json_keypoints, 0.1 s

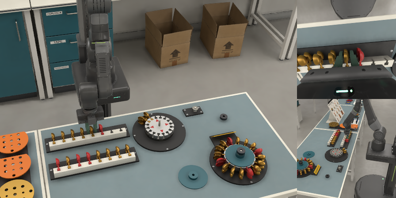R 416 -111 22, 0 0 -100, -2 100 0, 21. Base. Camera 1700 -256 1313, -72 23 -65, 27 96 3
{"arm": {"points": [416.3, -111.6, 142.1, 416.6, -131.5, 22.1, 415.9, -91.0, 22.2]}, "base": [0.0, 0.0, 0.000]}

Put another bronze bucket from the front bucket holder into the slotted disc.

{"arm": {"points": [416.1, -111.5, 142.1, 416.5, -121.2, 22.1, 416.1, -101.2, 22.2]}}
